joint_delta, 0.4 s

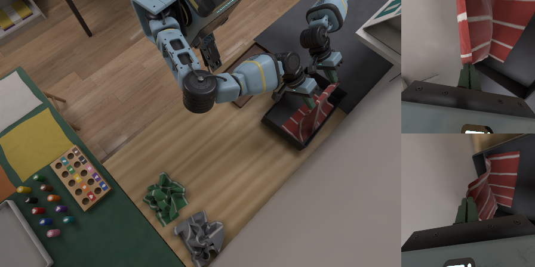R joints 125 26 -102 104 -131 64 3, 617 -47 226, 73 18 -66, -68 9 -73, 2. L joints 114 30 -95 107 40 -86 -11, 612 135 189, 73 16 -67, -69 9 -72, 2. Torso joints 425. Base. Camera 607 -602 1004, -23 23 -94, 70 71 0

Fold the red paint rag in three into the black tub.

R495503496514528508493502 L487501502501523497503498 B500500500
